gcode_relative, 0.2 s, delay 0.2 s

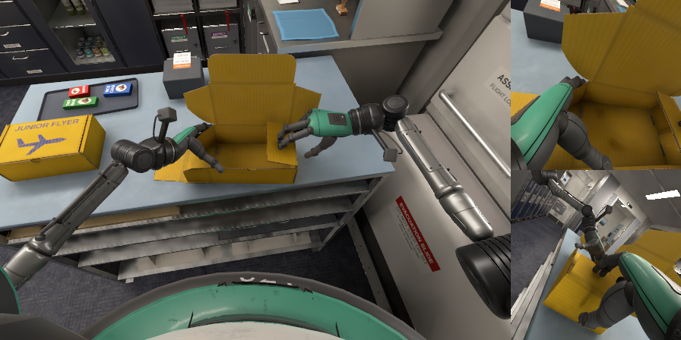R 455 -70 78, -3 56 -83, -7 82 56, 73, tips 15 3 125, 24 91 126, 6 92 125, -10 40 66, -22 39 60. L 458 121 56, 9 -80 -60, -94 -27 22, 96, tips 15 33 109, 21 -125 110, 4 -127 111, -13 -127 108, -30 -123 86. Base. Head 4 56. Camera 82 5 558, 54 4 -84, 7 -100 0

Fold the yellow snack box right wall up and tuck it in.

T1 G91 G1 X0.7 Y2.4 Z-5.2 A-2.9 B-3.8 C-1.5 S61.0
T1 M100 (thumb) 1.0 9.8 0.0
T1 M100 (index) -1.0 -3.2 -0.1
T1 M100 (middle) 0.0 -3.4 -0.8
T1 M100 (ring) 0.1 -0.5 -1.6
T1 M100 (little) 0.5 0.0 -2.3
T2 G91 G1 X0.0 Y0.0 Z0.0 A0.0 B0.0 C0.0 S95.6
T2 M100 (thumb) 0.0 1.1 -0.5
T2 M100 (ring) 0.9 1.0 -0.1
